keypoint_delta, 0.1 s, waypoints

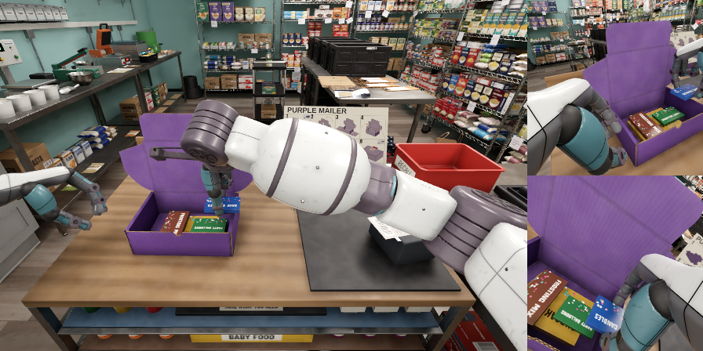R -105 384 516, 0 100 1, 0 -1 100, 30, tips 21 21 153, 22 89 155, 9 54 81. L -383 373 443, 52 86 5, -19 17 -97, 25, tips 21 -35 153, 29 -81 154, 6 -81 155. Base. Head 0 31. Camera 514, 0 52 85, 100 0 0

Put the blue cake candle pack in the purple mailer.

R451555514500500517499500488t502506500i501494499m500500500 L499500500502500495503499504t500499499i500500500m501501499 B500500500 E502501
